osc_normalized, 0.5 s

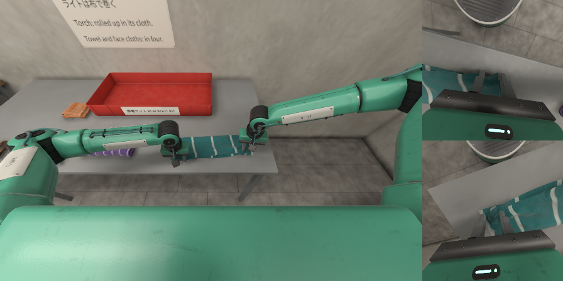R 482 -176 49, -1 0 -100, 13 99 0, 31. L 436 149 24, 1 0 -100, -8 100 0, 35. Base. Head 0 55. Camera 127 0 627, 57 0 -82, 0 -100 0

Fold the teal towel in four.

[-0.010, 0.000, -0.127, 0.001, 0.000, 0.268, 0.43, -0.002, -0.005, -0.028, 0.000, 0.000, 0.000, 0.36, 0.000, 0.000, 0.000, 0.000, 0.000]
